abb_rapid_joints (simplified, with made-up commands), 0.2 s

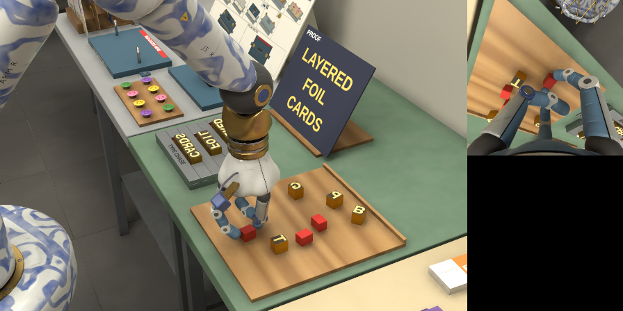R joints 53 33 28 114 -24 39 -83, 422 -209 26, 0 0 -100, 28 96 0, 35, tips 0 28 103, 21 12 147, -20 12 147. Torso joints 540. Base. Camera -186 -734 689, 62 56 -54, 65 -76 -4
MoveAbsJ [52.9,32.5,28.1,114.2,-23.8,39.0,-83.3], v10, fine, tool0;
g_MoveTo 34.8;
Set_thumb [0.0,28.4,102.7];
Set_index [21.0,12.0,146.5];
Set_middle [-20.4,11.7,146.5];
Set_torso [539.6];
Set_base [0.0,0.0,0.0];

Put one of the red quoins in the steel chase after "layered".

g_MoveTo 28.6;
Set_thumb [0.0,28.0,102.4];
Set_index [16.7,9.5,146.5];
Set_middle [-16.1,10.0,146.5];
